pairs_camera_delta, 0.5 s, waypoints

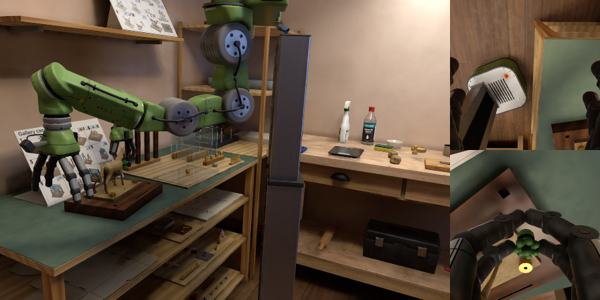R -430 47 1536, -3 97 22, 75 -13 65, 0, tips 18 -6 146, 18 7 146, -18 20 147, -18 -19 147. L -392 96 880, -4 97 23, -88 -14 46, 126, tips 18 74 147, 18 -74 147, -18 -74 147, -18 74 147. Base. Camera 1356, 4 -97 -23

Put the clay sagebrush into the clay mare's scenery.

R: position x=-37 y=+30 z=-60 rotation rx=+0.5 ry=-12.3 rz=-2.2 thumb thumb_x=+0 thumb_y=+2 thumb_z=-1 index index_x=+0 index_y=-3 index_z=-2 middle middle_x=+0 middle_y=-5 middle_z=-1 ring ring_x=+0 ring_y=+5 ring_z=-1 | L: position x=+0 y=+0 z=+0 rotation rx=+0.1 ry=+0.0 rz=+0.0 | base forward=+0 left=+0 turn_left=+0.0
